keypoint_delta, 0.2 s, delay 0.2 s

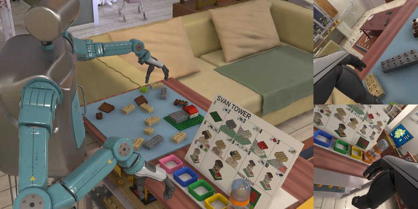R -3 905 998, 0 100 0, 100 0 8, 57, tips 15 10 124, 21 83 125, 4 83 125. L 5 993 1973, 0 100 0, -94 0 -33, 92, tips 15 7 124, 21 -100 125, 4 -100 125. Base. Camera 1852, 0 50 87, 100 -1 0

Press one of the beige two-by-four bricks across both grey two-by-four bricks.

R500500500495500499504500500t500499500i500500500m500500500 L497501506504500501495501499t500500500i500501500m500500500 B500500500
